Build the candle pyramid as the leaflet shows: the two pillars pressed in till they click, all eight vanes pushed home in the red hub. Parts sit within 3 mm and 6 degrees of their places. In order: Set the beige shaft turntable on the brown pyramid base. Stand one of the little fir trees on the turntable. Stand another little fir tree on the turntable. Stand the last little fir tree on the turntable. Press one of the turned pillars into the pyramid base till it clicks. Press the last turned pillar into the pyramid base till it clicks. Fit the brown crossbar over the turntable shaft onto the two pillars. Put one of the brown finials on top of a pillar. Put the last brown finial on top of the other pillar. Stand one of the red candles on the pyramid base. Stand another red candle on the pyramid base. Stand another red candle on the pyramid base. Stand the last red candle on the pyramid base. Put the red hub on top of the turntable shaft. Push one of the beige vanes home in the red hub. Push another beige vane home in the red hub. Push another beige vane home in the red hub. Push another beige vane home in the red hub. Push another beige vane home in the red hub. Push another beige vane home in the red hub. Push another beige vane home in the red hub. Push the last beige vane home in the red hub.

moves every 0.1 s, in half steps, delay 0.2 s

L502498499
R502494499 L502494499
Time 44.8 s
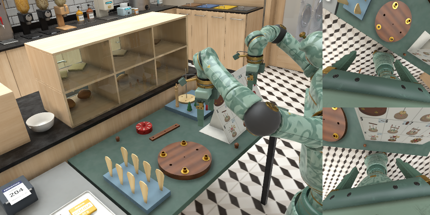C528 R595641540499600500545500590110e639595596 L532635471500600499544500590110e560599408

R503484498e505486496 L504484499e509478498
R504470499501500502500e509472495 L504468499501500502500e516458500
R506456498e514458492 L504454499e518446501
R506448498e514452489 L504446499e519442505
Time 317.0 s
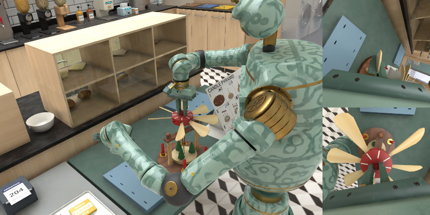C528 R512649508500600501413499549017e539612571 L456665482506569572531430564002e501642392

L557480503514498463500
L553480506514500463500
L554480510513500462500
L553482512511500463500
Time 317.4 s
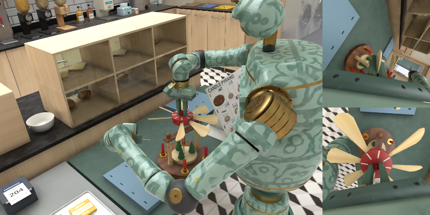C528 R512649507500600501413499549017e539612571 L467660482520558579510418557002e504645387

L555484515510502461500
L554486516508502463500
L549488520508502465500
L543490519506504469500
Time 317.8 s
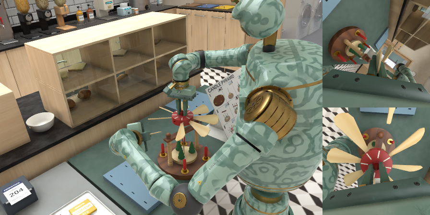C528 R512649507500600501413499549017e539612571 L479656485536542584484415549002e507648386

L535492518505504478500
L527496514503502485500
L516498510
hold
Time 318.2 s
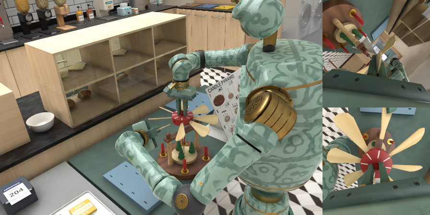C528 R512649508500600501413499549017e539612571 L487655489544531584469417547002e509650388

hold
hold
L504498502
L509498505
L512498508
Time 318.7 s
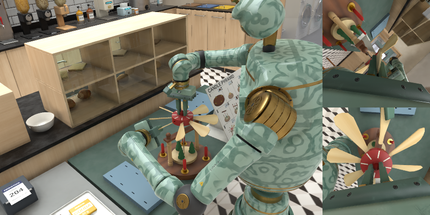C528 R512649508500600501413499549017e539612571 L489655490545529584466418546002e509650388

L513500510
L516500510
L521498514
L522498515
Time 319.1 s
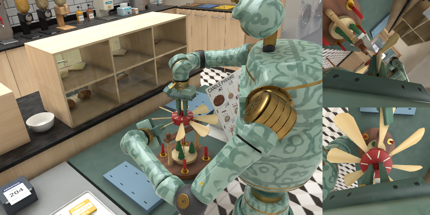C528 R512649508500600501413499549017e539612571 L492654492545529584466418546002e510651389

L522500515
L513500510
hold
hold
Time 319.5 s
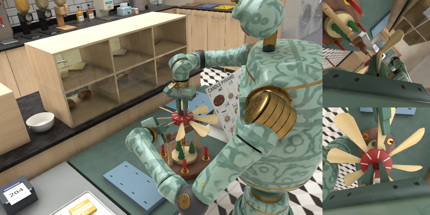C528 R512649508500600501413500549017e539612571 L495654495545529584466418546002e511652390

L504498502502500499528
hold
hold
hold
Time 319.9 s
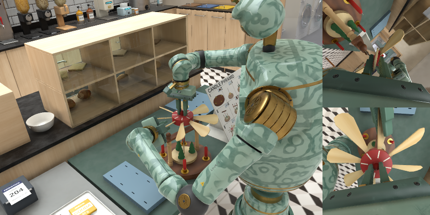C528 R512649508500600501413499549017e539612571 L496654495545529584466418546030e511652390

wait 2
L498492484
L494484467
L488476446
L486470434e501484450
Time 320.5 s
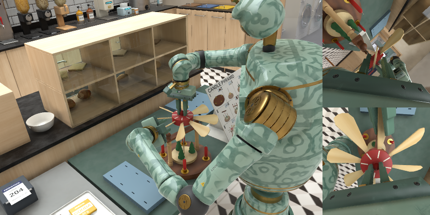C528 R512649508500600501413499549017e539612571 L495653493545529585466418546030e511652389

L483466424e502480445
L481466418e502476442
L479468422
L479472429
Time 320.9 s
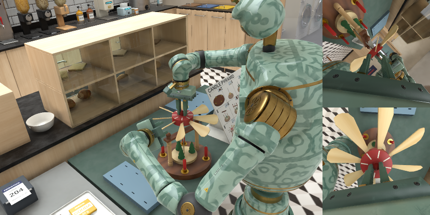C528 R512649508500600501413499549017e539612571 L492647479545529585466418546030e511649379

L485478446
L490484462
L495492481
L498496494
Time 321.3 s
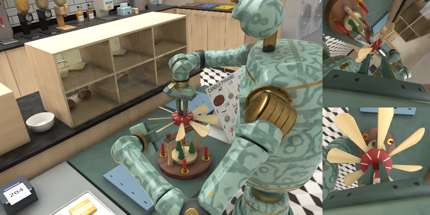C528 R512649507500600501413499549017e539612571 L488642465545529585466418546030e512643368

hold
hold
R502498499500502500521
hold
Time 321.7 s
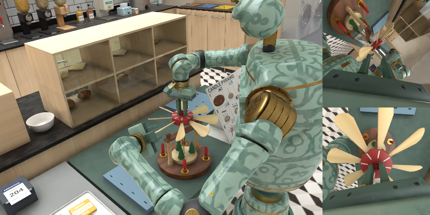C528 R512649508500600501413499549017e539612571 L487642464545529584466418546030e512642367

hold
hold
hold
hold
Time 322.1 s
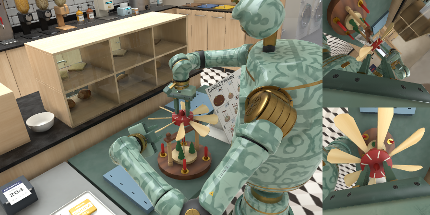C528 R512649507500600501413499550038e539612571 L487642464545529584466418546030e512642367

hold
R500490500
R502478499
R502464499
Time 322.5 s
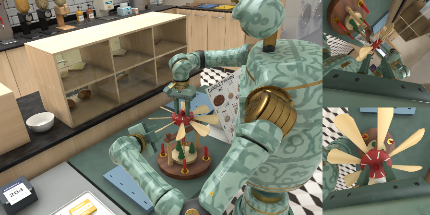C528 R512648507500600501413499550038e539612571 L487642464545529584466418546030e512642367

R501456502
R497450510
R492450525
R483460552
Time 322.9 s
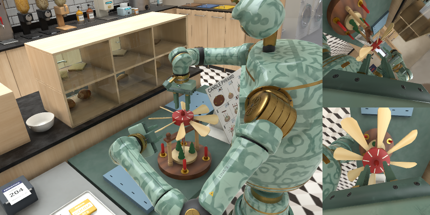C528 R512641507499600501413499550038e538608571 L487642464545529584466418546030e512642367

R473472578
R467484596
R464494603
R463500604
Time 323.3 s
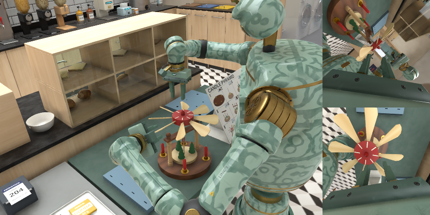C528 R508634520500600500413499550038e543601576 L487642464545529584466418546030e512642367

R463504604
R465504597
R469502589
R475498568
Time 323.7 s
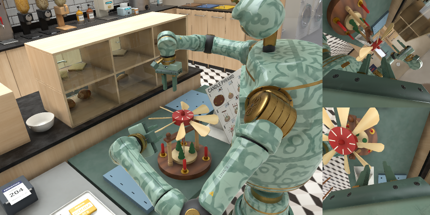C528 R500634543500600500413500550038e554597586 L487642464545529585466418546030e512642367

R483496547
R493498523
hold
hold
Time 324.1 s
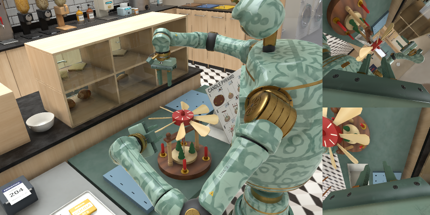C528 R496633554500600500413500550038e557596587 L487642464545529584466418546030e512642367

hold
hold
hold
hold
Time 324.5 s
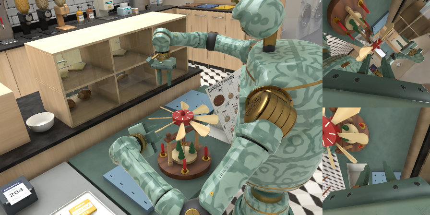C528 R496634554500600500413499550038e557596587 L487642464545529584466418546030e512642367

hold
hold
hold
hold
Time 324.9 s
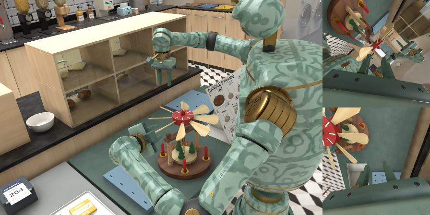C528 R496634554500600501413499550038e557596587 L487642464545529584466418546030e512642367

done
